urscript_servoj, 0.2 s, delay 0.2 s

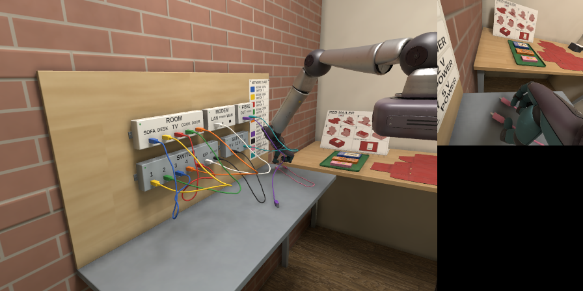R joints 24 88 10 59 100 -49 -14, 605 -311 861, 32 -17 -93, -46 -89 0, 14, tips 17 27 106, 17 67 108, 7 44 74, -10 41 66, -21 39 59. Torso joints 909. Base. Camera 56 868 1278, 61 -75 -24, -78 -62 -4
servoj([0.4152, 1.5317, 0.1816, 1.0357, 1.7386, -0.8595, -0.2527])
rq_move(219)
set_thumb([0.017, 0.027, 0.106])
set_index([0.017, 0.067, 0.108])
set_middle([0.007, 0.044, 0.074])
set_ring([-0.010, 0.041, 0.066])
set_little([-0.021, 0.039, 0.059])
set_torso([0.909])
set_base([0.000, 0.000, 0.0000])

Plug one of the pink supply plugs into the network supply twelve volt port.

servoj([0.4005, 1.5659, 0.1809, 0.9895, 1.7439, -0.8731, -0.2237])
rq_move(218)
set_thumb([0.017, 0.026, 0.107])
set_base([0.000, 0.000, -0.0001])
